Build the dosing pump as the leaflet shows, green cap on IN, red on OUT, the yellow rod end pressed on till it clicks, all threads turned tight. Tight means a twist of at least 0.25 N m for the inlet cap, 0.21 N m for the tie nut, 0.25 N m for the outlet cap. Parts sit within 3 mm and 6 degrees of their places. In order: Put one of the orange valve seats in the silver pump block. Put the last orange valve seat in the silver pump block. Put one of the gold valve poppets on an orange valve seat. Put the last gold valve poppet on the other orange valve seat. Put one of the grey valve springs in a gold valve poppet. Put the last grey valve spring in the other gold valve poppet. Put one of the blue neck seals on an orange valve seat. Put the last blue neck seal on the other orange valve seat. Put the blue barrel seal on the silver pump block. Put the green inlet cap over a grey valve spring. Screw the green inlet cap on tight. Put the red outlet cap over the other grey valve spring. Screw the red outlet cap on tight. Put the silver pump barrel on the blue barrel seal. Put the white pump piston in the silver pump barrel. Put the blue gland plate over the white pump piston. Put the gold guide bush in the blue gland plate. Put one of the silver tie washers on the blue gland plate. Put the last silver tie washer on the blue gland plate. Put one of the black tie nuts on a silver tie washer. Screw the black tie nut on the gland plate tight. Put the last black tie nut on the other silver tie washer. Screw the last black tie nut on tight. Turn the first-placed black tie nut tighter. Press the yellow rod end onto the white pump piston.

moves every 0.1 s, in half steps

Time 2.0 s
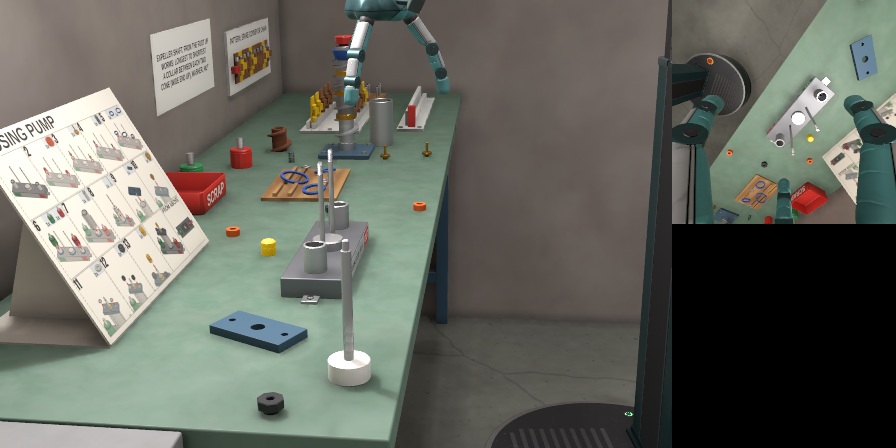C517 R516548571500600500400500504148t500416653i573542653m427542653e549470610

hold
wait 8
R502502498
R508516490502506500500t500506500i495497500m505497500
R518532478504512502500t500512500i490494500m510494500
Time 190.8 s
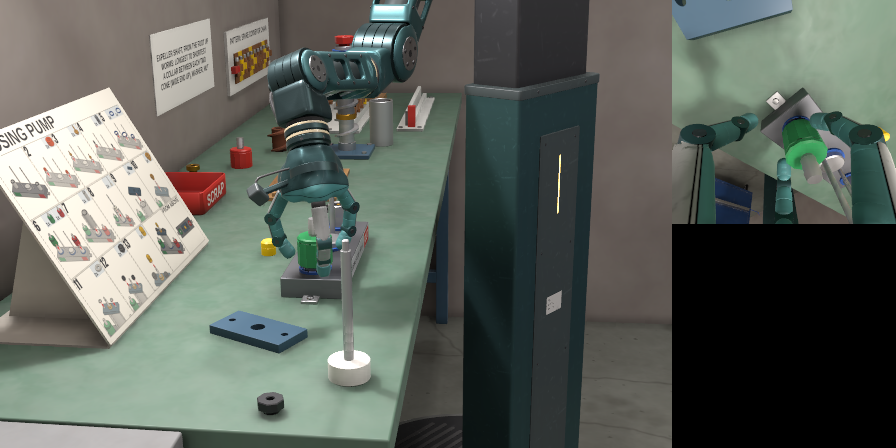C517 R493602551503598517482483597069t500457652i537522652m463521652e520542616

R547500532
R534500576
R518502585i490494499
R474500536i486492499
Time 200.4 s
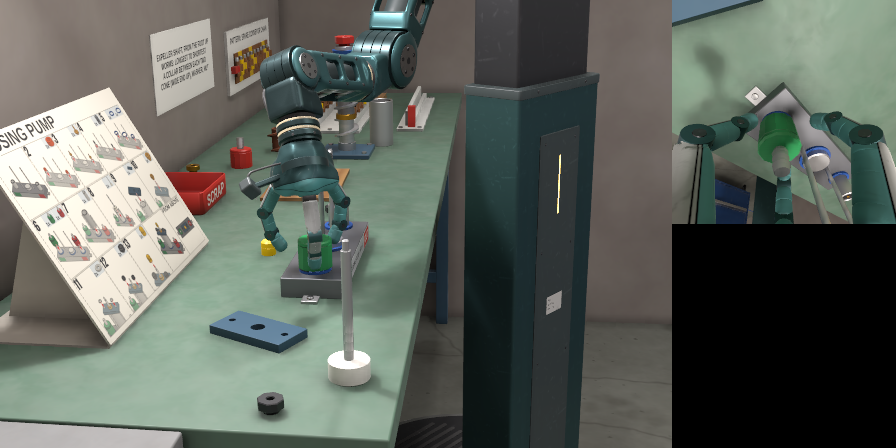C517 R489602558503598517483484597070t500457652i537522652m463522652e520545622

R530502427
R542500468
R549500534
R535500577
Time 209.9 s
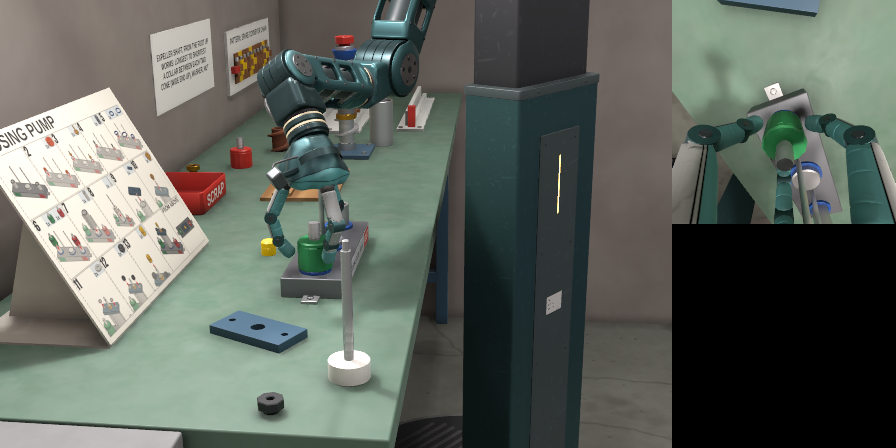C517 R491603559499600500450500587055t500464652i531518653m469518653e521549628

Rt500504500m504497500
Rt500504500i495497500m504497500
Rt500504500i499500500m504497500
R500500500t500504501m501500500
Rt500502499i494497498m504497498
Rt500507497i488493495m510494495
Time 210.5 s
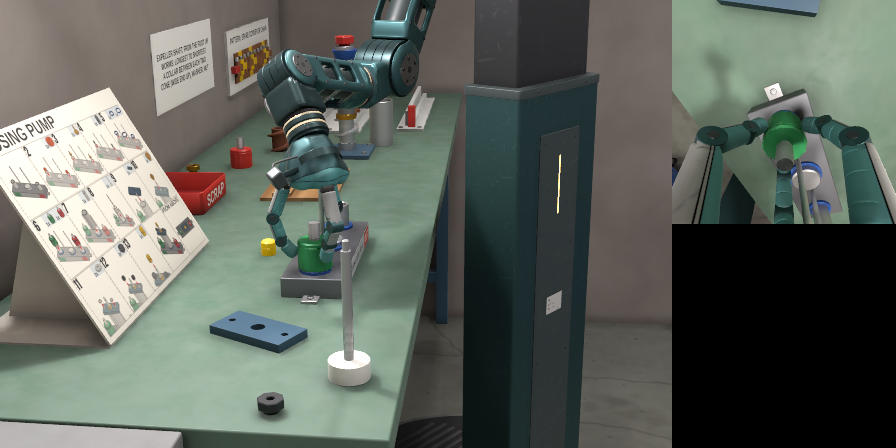C517 R491603559499600500450500587046t500469653i528516653m473516653e521549628

Rt500511495i482490493m516491493
Rm516491494
R500498500500510500500t500511496
R500498500500528500500
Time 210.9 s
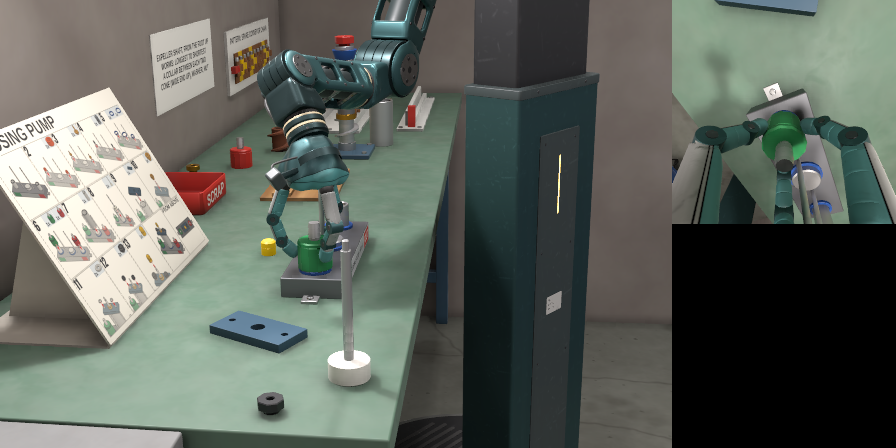C517 R491603559499600500453500588043t500470652i526515652m474515652e521550628

R500500500500542500500
R500498500500546500500
R500498500500546500500
R500500500500546500500
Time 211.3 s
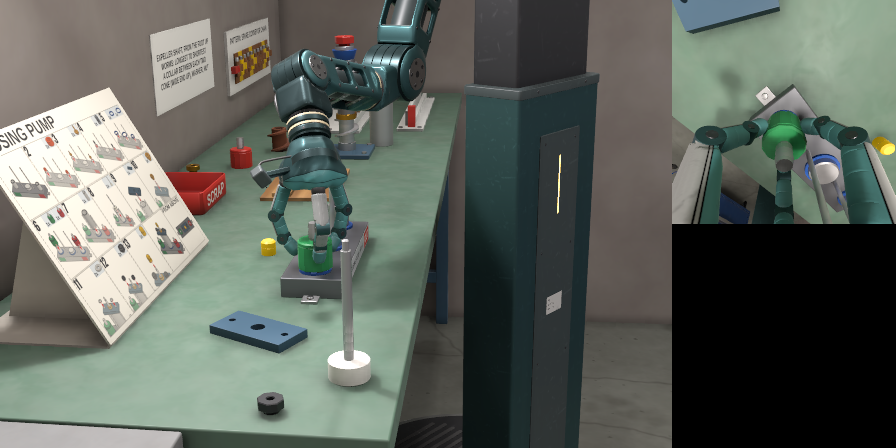C517 R491603559500600500483500599043t500470652i526515652m474515652e525552631

R500498500500546500500
R500498500499548501500
R500500500499548501500
R500498500500548500500
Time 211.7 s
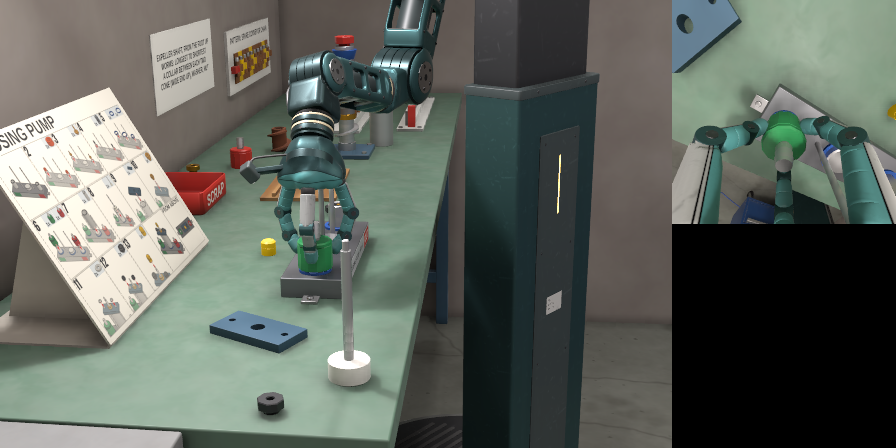C517 R491603559499600500518500598043t500470652i526515652m474515652e528554633

R500498500500538500500
hold
hold
R500500500500504500500
hold
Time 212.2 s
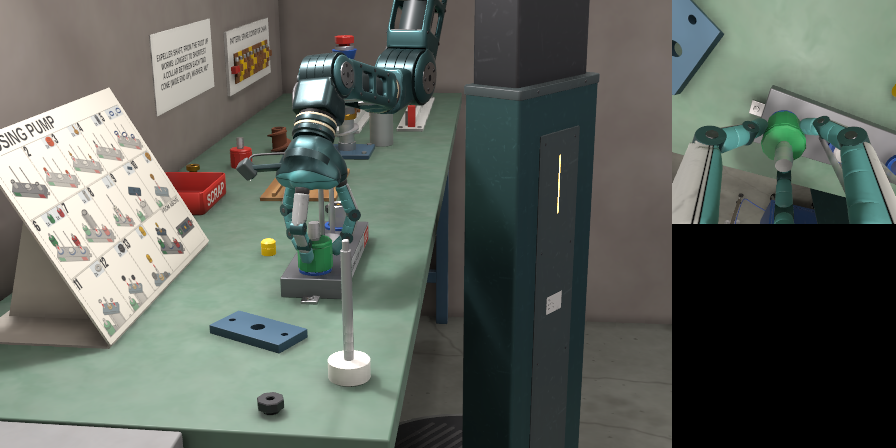C517 R491603559499600500533500594043t500470652i526515652m474515652e529554633

hold
Rt500506498i492496497m508495497
Rt500501500i499500500m500500501
Rt500499500i501500500m499500500
Rt500498500i501501500m499501500
Rt500498500i501501500m499501500
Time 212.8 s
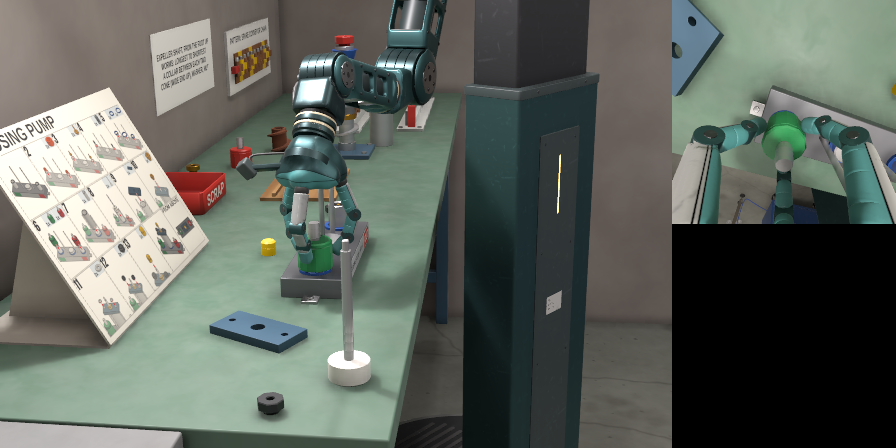C517 R491603559500600500534500594048t500468652i528516653m472516653e529554633

Rt500497500i502501500m498501500
Rt500496500i505503500m495503499
Rm496502499
Ri503502500
Rt500499500
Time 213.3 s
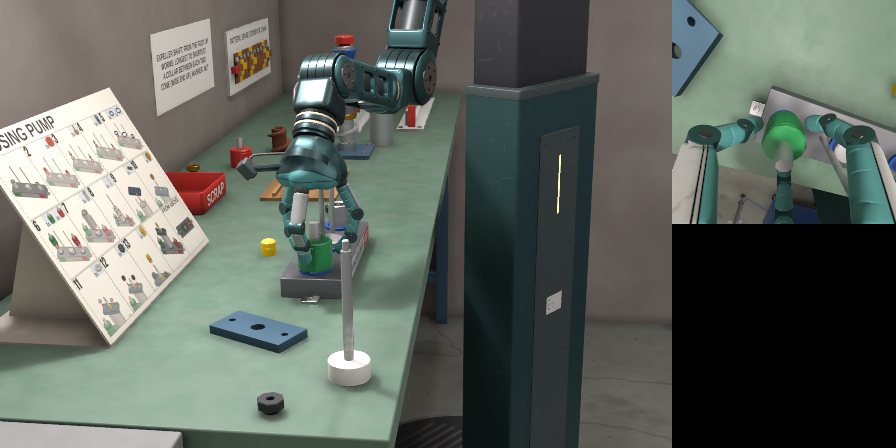C517 R491603559499600500534500594058t500463652i532519653m468519652e529554633

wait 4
R501498501
hold
hold
hold
R500482500t500497500i502501499m498501500
R500460500
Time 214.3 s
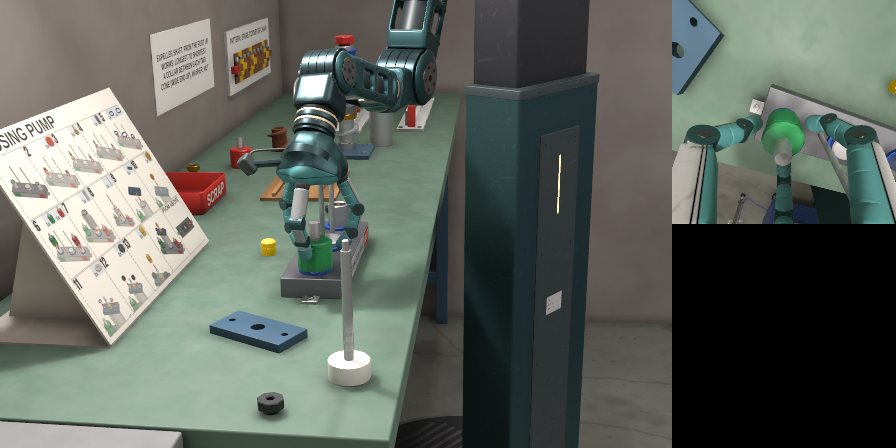C517 R491600559499600500534500594060t500462652i533519652m467519652e529554633

R500434500i502501500
R500416503
R495406513
R491404528
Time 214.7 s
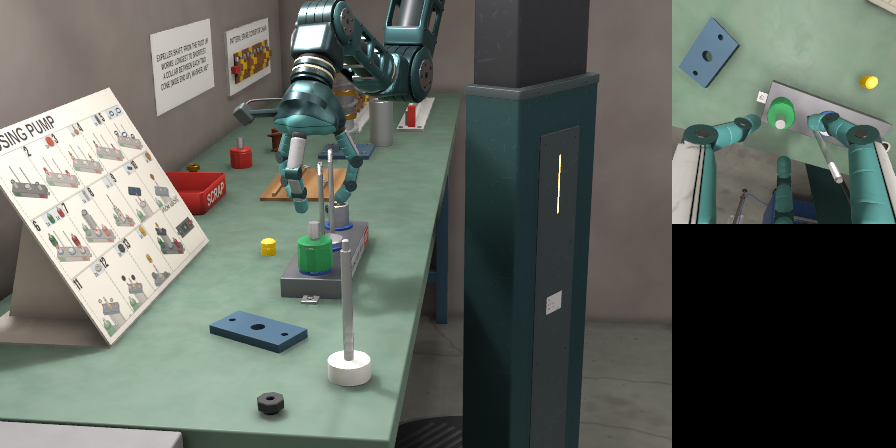C517 R490582561499600499534501594063t500460652i535520652m466520652e527552630

R485414551501500501500
R479426570
R475446587
R472462596500502500500
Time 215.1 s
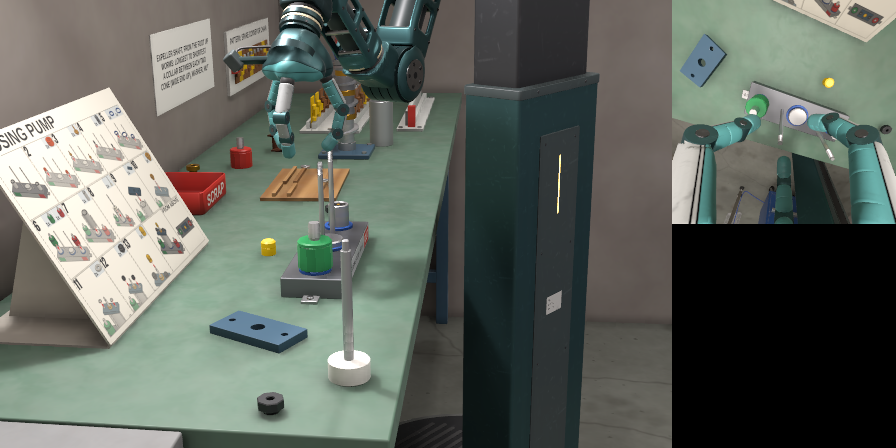C517 R486567577498600499535501594063t500460652i535520652m466520652e524552633

R472476601500510500500
R471486605501518501500
R471496605503524500500
R472500604501528499500
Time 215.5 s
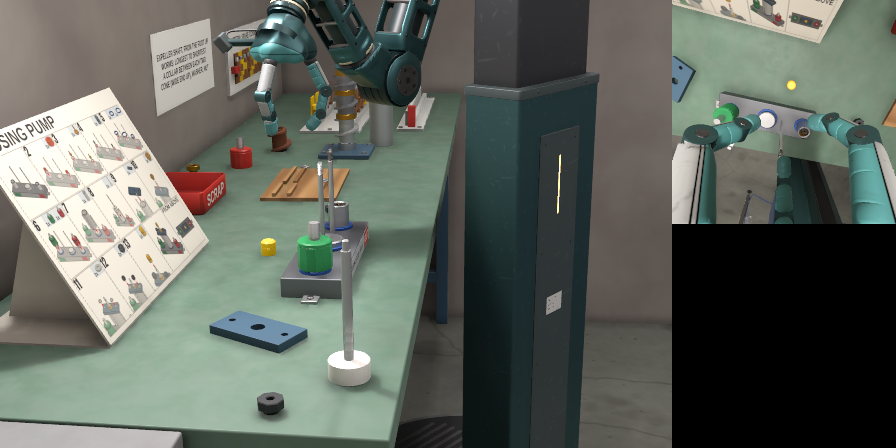C517 R479564599497600499547502588063t500460652i535520652m466520652e523556643

R472504604501532499500
R473508605503532500500
R476510606503530500500
R476512606501530501500
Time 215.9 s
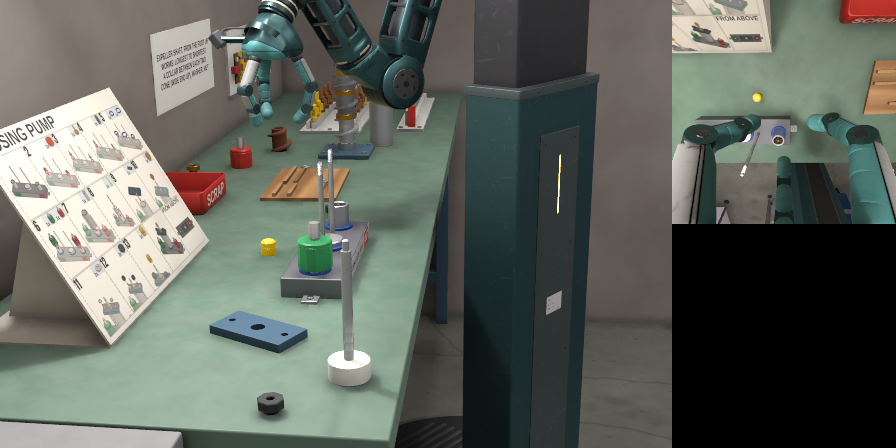C517 R474566622498600500567502575063t500460652i535520652m466520652e525558653

R478512604500530500500
R479512606500530500500
R479514606503530500500
R481514604503530500500
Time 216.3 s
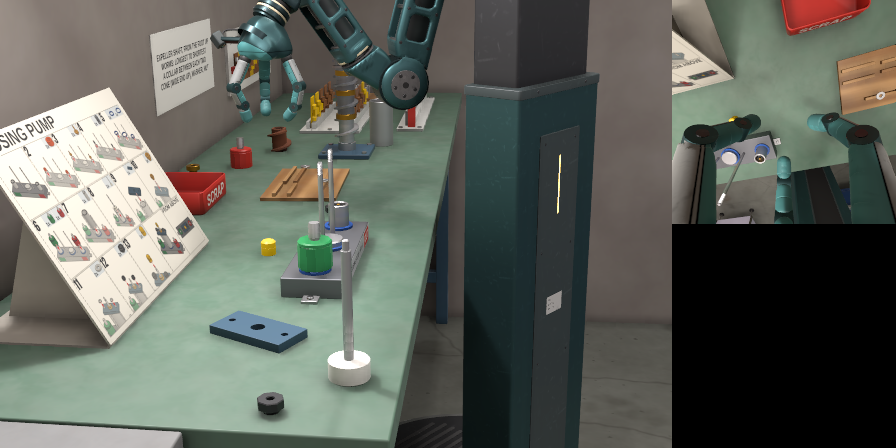C517 R469569645498600500582502558063t500460652i535520652m466520652e529560661

R482516606503530500500
R482514606501530501500
R482514606501530501500
R482514606501530499500
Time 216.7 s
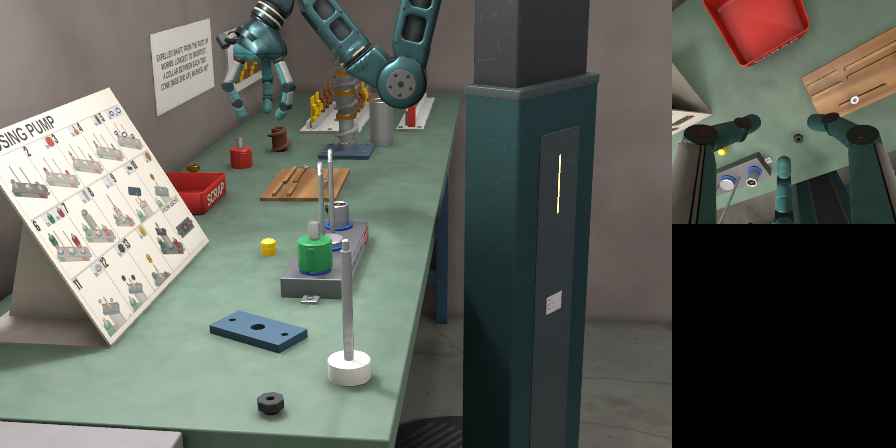C517 R466572668498600500593502538063t500460652i535520652m466520652e530560666

R481510604501530499500
R479508606503530500500
R479508606503530500500
R479506606501530501500
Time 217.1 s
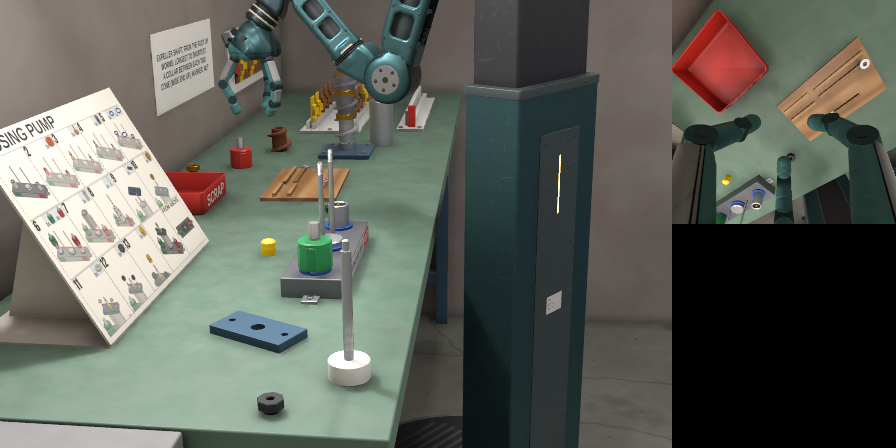C517 R461574691499600501599501516063t500460652i535520652m466520652e526559673

R478504604501530501500
R476502606501532501500
R476502606501532499500
R478502604501528499500
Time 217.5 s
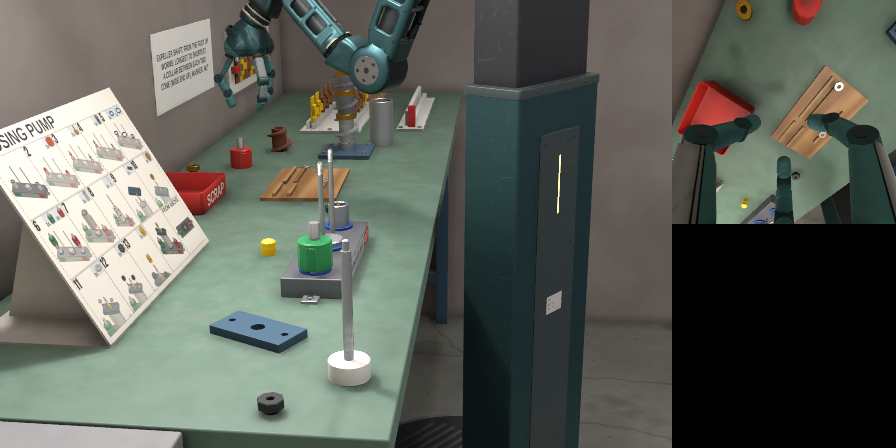C517 R457574714500600501600500492063t500460652i535520652m466520652e520556681

R475504604501522501500
R475506604501516501500
R475512604
R475518601
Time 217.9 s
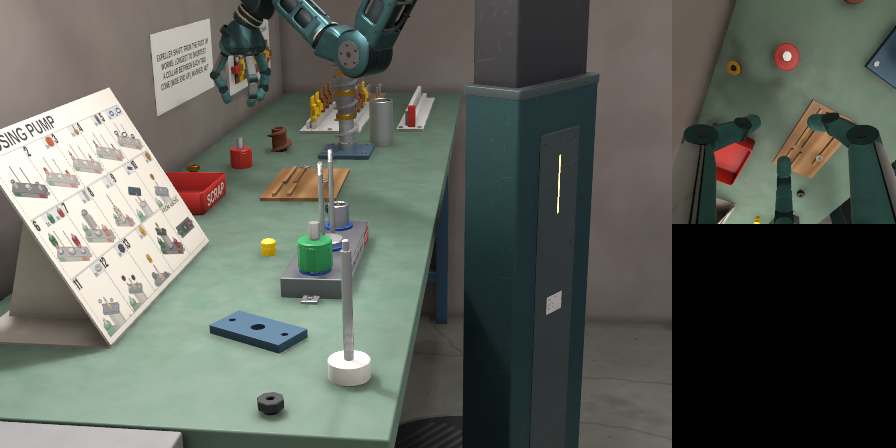C517 R451577737500600501598500483063t500460652i535520652m466520652e514550693

R475530598500500500500
R477542591
R480556572
R485566551
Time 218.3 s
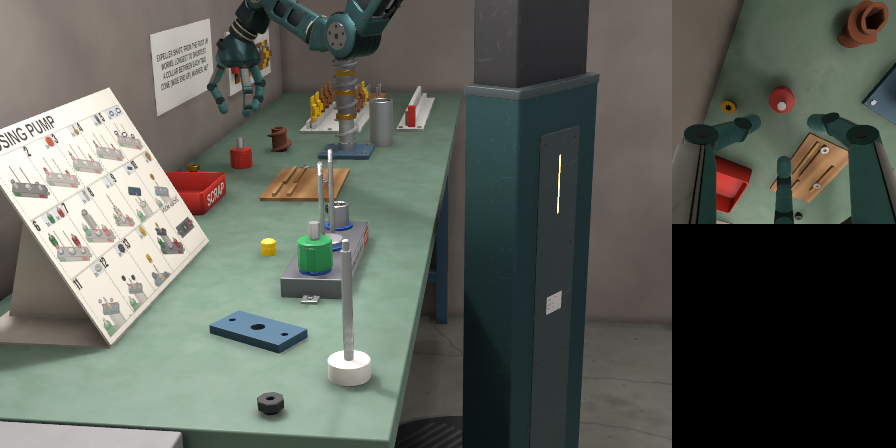C517 R447587755500600500598500482063t500460652i535520652m466520652e509542704

R491560528501500501500
R496546510
R499526501
hold
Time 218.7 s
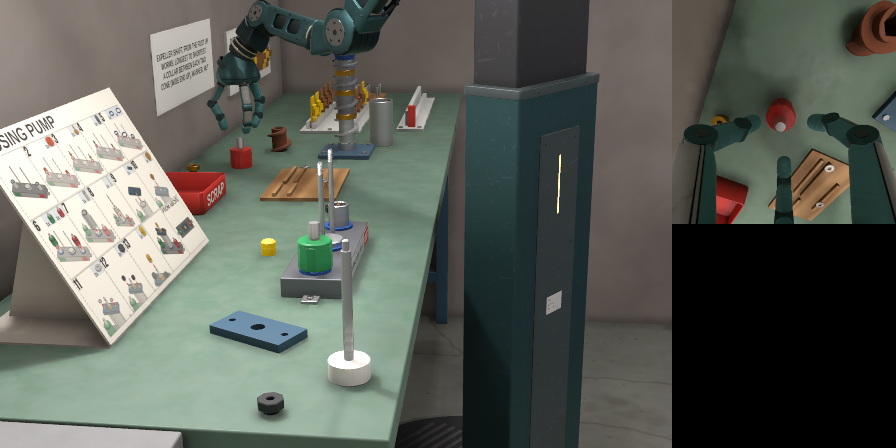C517 R446595757500600500598500482063t500460652i535520652m466520652e508541706

hold
R499500499
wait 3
R499500499
hold
hold
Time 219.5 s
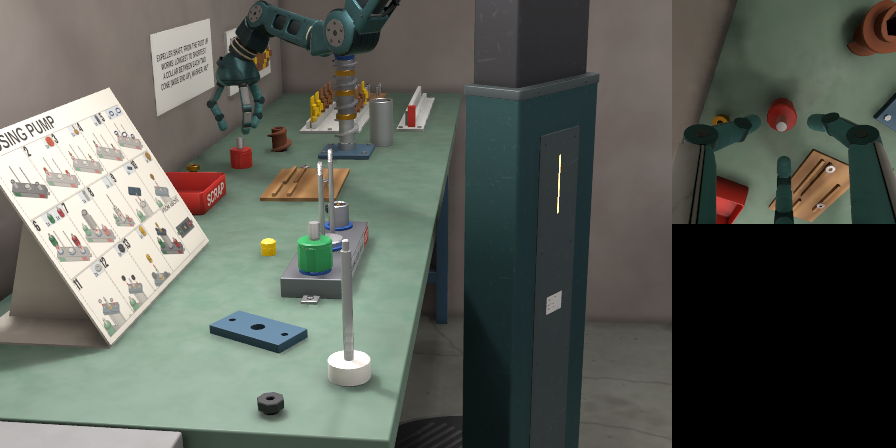C517 R446595757500600500598500482063t500460652i535520652m466520652e509541706

hold
R499512501
R497526500
R496542498
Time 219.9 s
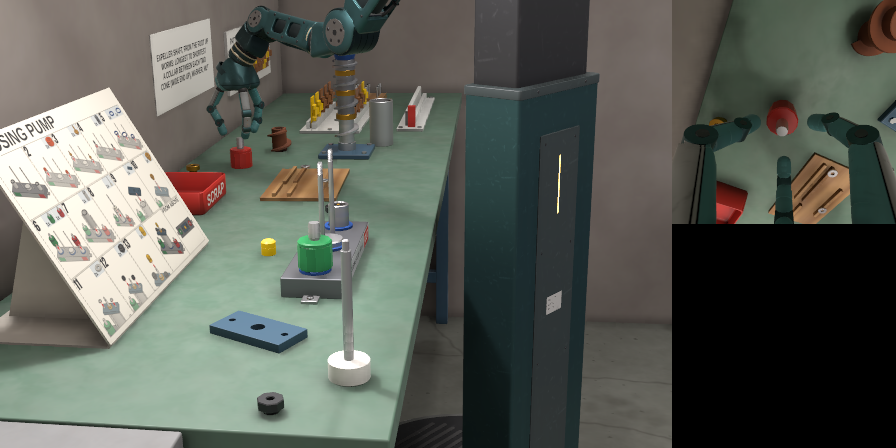C517 R445599757500600500598500482063t500460652i535520652m466520652e508541706

R496554498
R499554499
R500546500
R500532500
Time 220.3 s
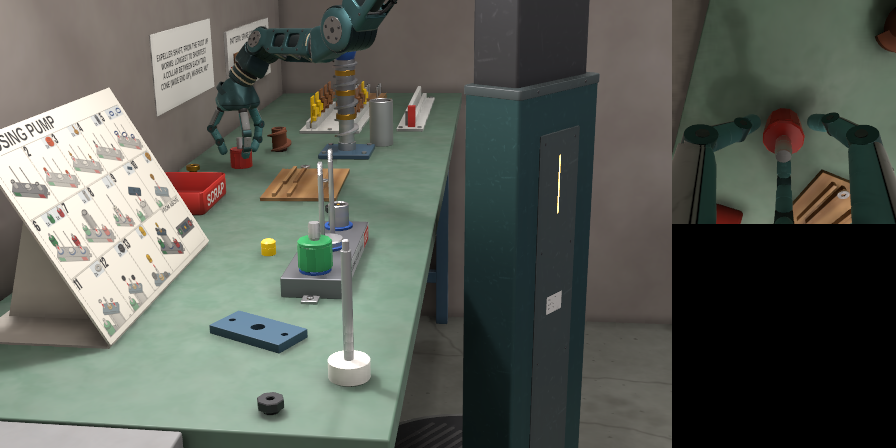C517 R445610757500600500598500483063t500460652i535520652m466520652e507539707

R500520500
R500510500
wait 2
Rt500502500i498499500m502499500
Rt500504500i496497500m504498500
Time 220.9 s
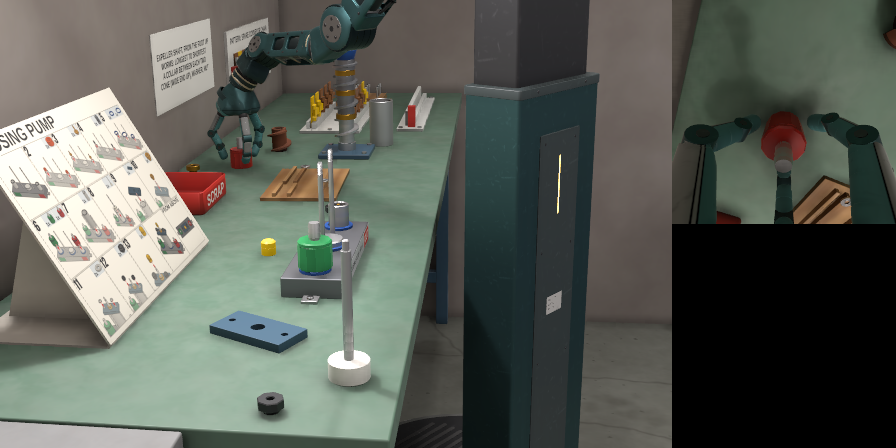C517 R445612757500600500598500482061t500461652i534519652m466519652e507539707

Rt500504500
Rt500504500i496497500m504498500
Rt500504500i496497500m504498500
Rt500504500i496498500m504498500
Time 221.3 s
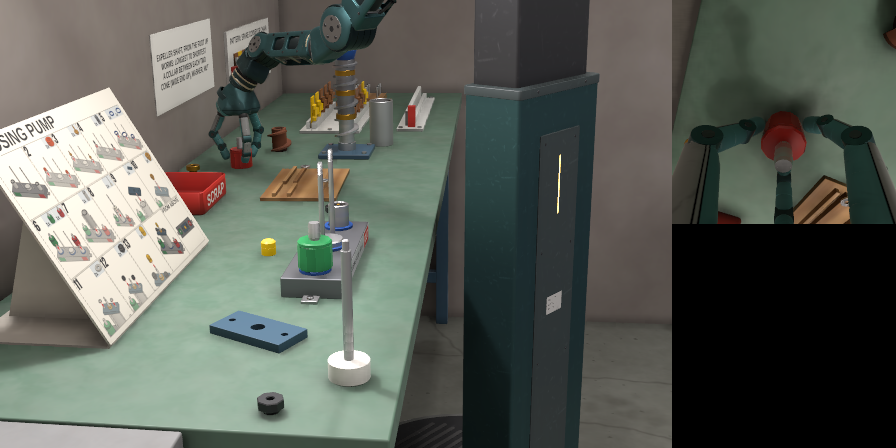C517 R445612757500600500598500482050t500467652i529516652m471517652e507539707

Rt500504500i496498500m504498500
Rt500504500i496498500m504498500
Rt500500501i499499500m501500500
Rt500505498i492495497m507496497
Rt500511496i485491494m514492494
Rt500516494i480489491m519489492
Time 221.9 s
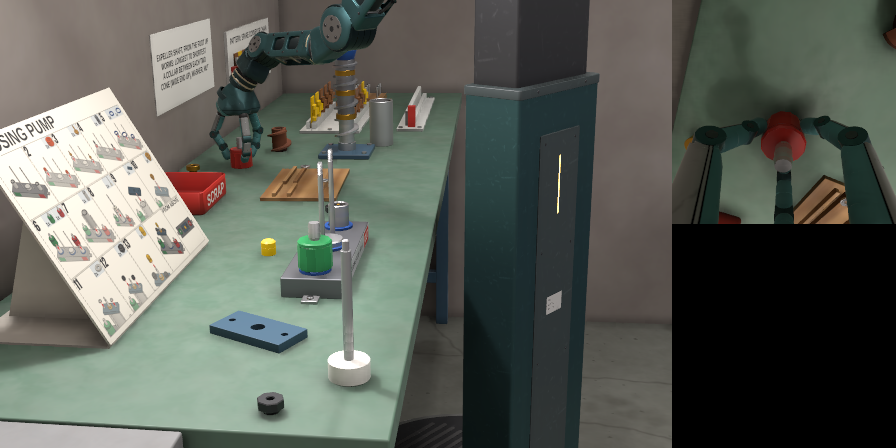C517 R445612757500600500598500482044t500469652i526515652m474515652e507539707

R500498500
R500486500t500514495
R500472497
R503470483497494500500
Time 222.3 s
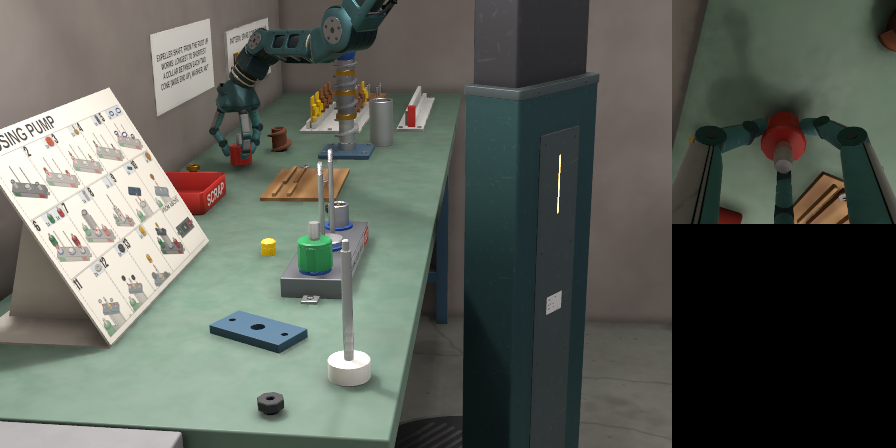C517 R445609757500600501598500482043t500470652i525515652m474515652e507540706

R508474465497490500500
R514476440497486500500
R517474420496480498500
R521476406496478498500
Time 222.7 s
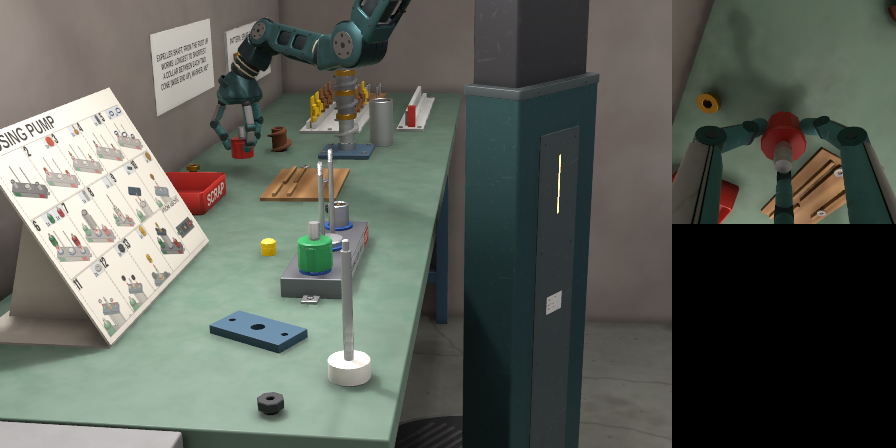C517 R448603745500600498600500493043t500470652i525515652m474515652e513547698

R521478403497478500500
R521480400499476501500
R519480401500476500500
R519482401500478500500
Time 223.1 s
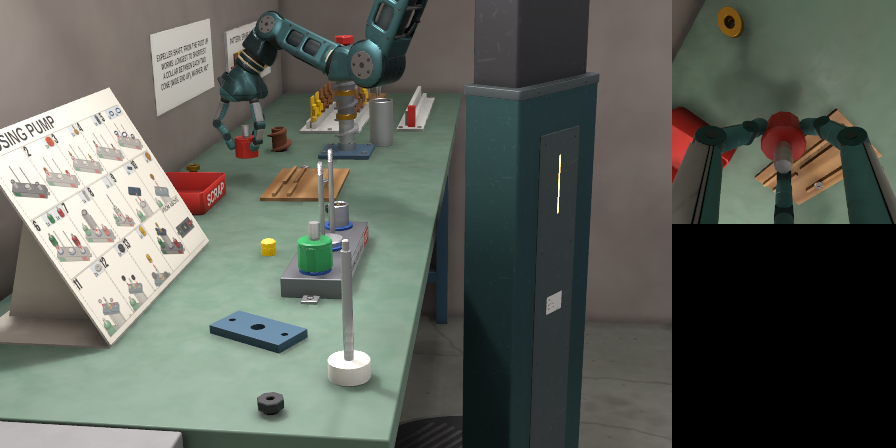C517 R452598723500600498599500511043t500470652i525515652m474515652e520555686

R518486400501478501500
R515492397501476501500
R512498397500476500500
R511502398500478500500
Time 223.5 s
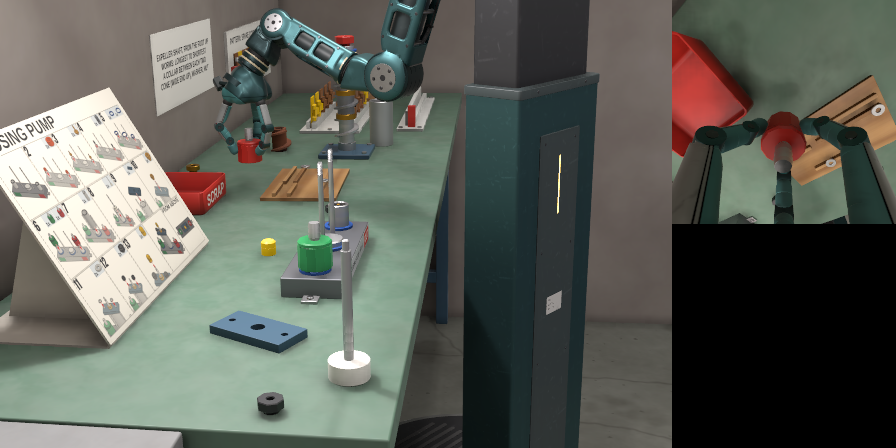C517 R456596701499600500596501528043t500470652i525515652m474515652e528559675

R509506400500478500500
R511510404500480500500
R509510411500482500500
R507508432
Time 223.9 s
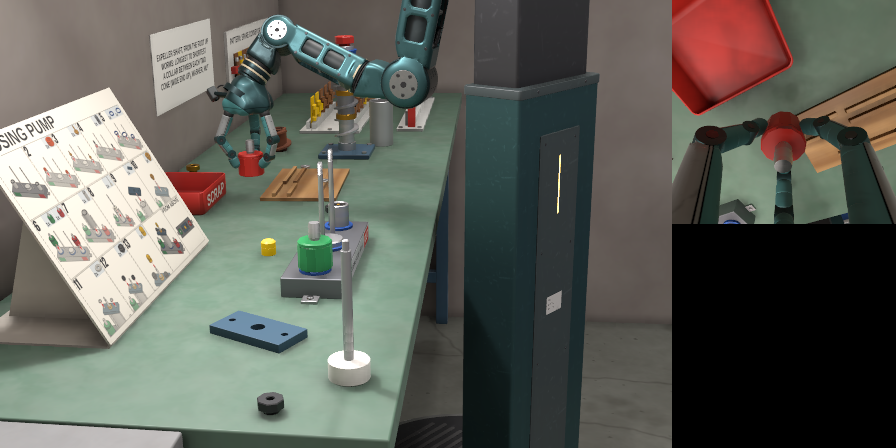C517 R458598680499600501591501542043t500470652i525515652m474515652e534561668

R504506455499496499500
R501504477
hold
hold
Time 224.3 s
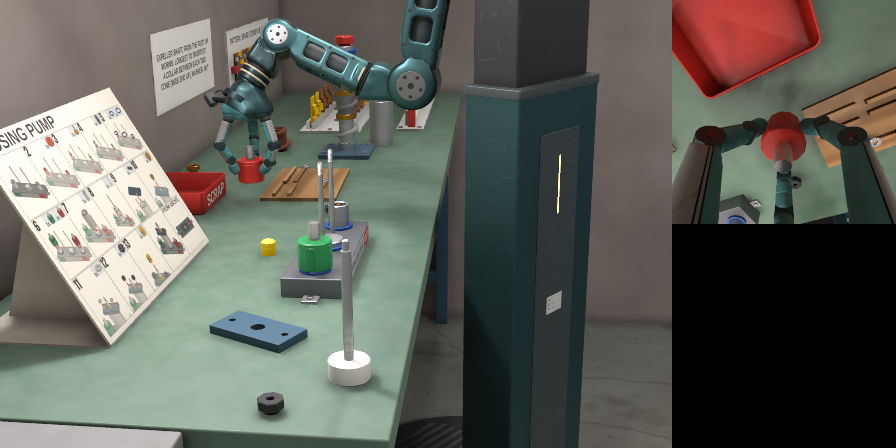C517 R458599674500600500590500544043t500470652i525515652m474515652e536561667

hold
hold
R500498500
R500490500e501492499
